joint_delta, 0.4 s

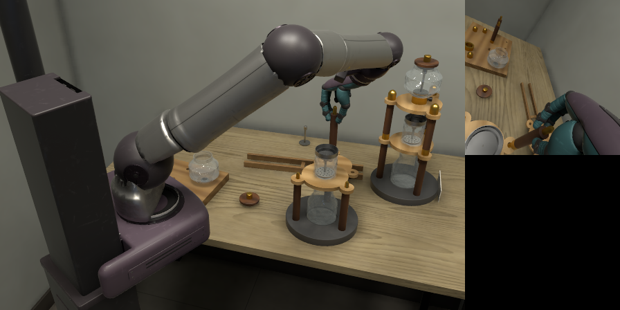R joints 49 52 55 72 -3 71 -91, 587 -66 292, 3 2 -100, 12 99 2, 11, tips 14 32 124, 24 58 126, 6 60 125, -10 43 56, -22 42 50. Torso joints 672. Base. Camera -327 -701 848, 56 64 -52, 74 -68 -3

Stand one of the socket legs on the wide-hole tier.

R494512493497498501501489t501516495i498493498m500491496r500499500l500500500
